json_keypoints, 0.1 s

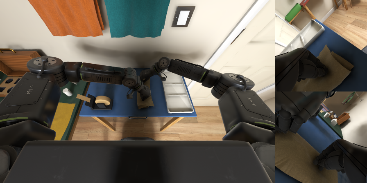R 515 -37 822, 0 14 -99, 1 99 14, 0, tips 13 44 103, 21 38 104, 4 34 101, -9 36 47, -18 35 43. L 388 -34 824, 0 13 -99, 0 99 13, 0, tips 13 -39 104, 20 -39 105, 6 -38 105, -8 -36 47, -19 -35 43. Base. Head 0 58. Camera 122 -1 1336, 53 0 -85, 0 -100 0
{"right": {"points": [514.7, -53.7, 940.9, 514.7, -46.7, 820.7, 514.8, -26.9, 823.5], "thumb": [12.7, 43.9, 102.7], "index": [21.2, 38.0, 104.2], "middle": [4.0, 33.5, 101.3], "ring": [-8.5, 35.8, 46.8], "little": [-18.1, 34.9, 42.6]}, "left": {"points": [387.8, -50.5, 942.5, 388.3, -24.4, 824.9, 388.2, -44.2, 822.2], "thumb": [13.5, -39.4, 104.4], "index": [20.5, -39.3, 104.6], "middle": [5.9, -38.0, 105.4], "ring": [-8.4, -36.0, 47.0], "little": [-18.6, -35.3, 42.8]}, "base": [0.0, 0.0, 0.000], "head": [0.002, 1.013]}

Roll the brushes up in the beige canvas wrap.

{"right": {"points": [515.6, -47.8, 940.1, 515.7, -41.0, 819.9, 515.9, -20.8, 822.8], "thumb": [14.6, 56.2, 96.3], "index": [17.0, 31.0, 100.6], "middle": [4.3, 31.9, 99.9], "ring": [-9.0, 35.3, 47.2], "little": [-17.5, 34.2, 43.2]}, "left": {"points": [388.6, -44.3, 940.9, 388.7, -17.9, 823.4, 388.7, -37.7, 820.7], "thumb": [14.2, -56.4, 96.8], "index": [16.7, -30.7, 101.1], "middle": [3.4, -28.7, 99.9], "ring": [-8.4, -35.5, 47.2], "little": [-18.3, -35.4, 42.9]}, "base": [-0.2, 0.0, 0.000]}
